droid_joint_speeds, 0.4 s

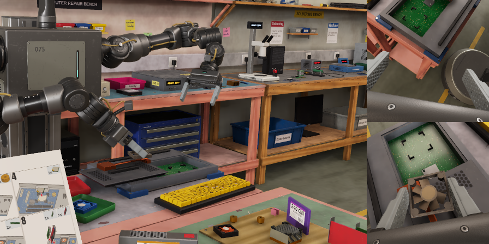R joints 68 16 -70 100 -57 -17 -100, 526 90 887, 17 72 -67, 97 -23 0, 58. L joints 32 101 -28 121 -50 33 -113, 394 426 1002, 30 -60 -74, -90 -44 0, 110. Torso joints 662. Camera 1819 -773 1327, -76 61 -22, 62 79 5

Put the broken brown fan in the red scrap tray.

[-0.13, 0.58, 0.11, 0.61, -0.02, -0.20, 0.32, 0.53, 0.00, 0.00, 0.00, 0.00, 0.00, 0.00, 0.00, 0.00, 0.000]
